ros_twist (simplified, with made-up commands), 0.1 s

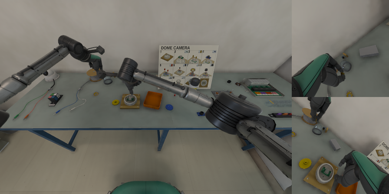R 597 76 811, 4 -1 -100, 100 2 4, 17, tips 15 24 124, 16 69 126, 6 44 69, -10 42 61, -21 39 56. L 715 277 842, 0 0 -100, -100 0 0, 0, tips 15 -34 124, 16 -55 125, 6 -44 72, -10 -40 64, -22 -39 58. Base. Head 0 32. Camera 202 1 1179, 68 0 -73, 0 -100 0

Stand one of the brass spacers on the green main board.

right_twist: {linear: {x: -0.005, y: -0.209, z: 0.083}, angular: {x: 0.00, y: 0.04, z: 0.00}}
right_gripper: {position: 0.018}
right_thumb: {thumb_x: 0.000, thumb_y: 0.000, thumb_z: 0.000}
right_index: {index_x: -0.010, index_y: 0.008, index_z: 0.000}
right_middle: {middle_x: 0.000, middle_y: 0.000, middle_z: 0.000}
right_ring: {ring_x: -0.010, ring_y: -0.001, ring_z: 0.013}
right_little: {little_x: 0.000, little_y: 0.000, little_z: 0.000}
left_twist: {linear: {x: -0.057, y: -0.081, z: -0.027}, angular: {x: 0.00, y: 0.00, z: 0.00}}
left_gripper: {position: 0.000}
left_thumb: {thumb_x: 0.000, thumb_y: 0.000, thumb_z: 0.000}
left_index: {index_x: 0.000, index_y: 0.000, index_z: 0.000}
left_middle: {middle_x: 0.000, middle_y: 0.000, middle_z: 0.000}
left_ring: {ring_x: 0.000, ring_y: 0.000, ring_z: 0.000}
left_little: {little_x: 0.000, little_y: 0.000, little_z: 0.000}
cmd_vel: {linear: {x: 0.000, y: 0.000}, angular: {z: 0.00}}
head: {pan: 0.00, tilt: 0.00}
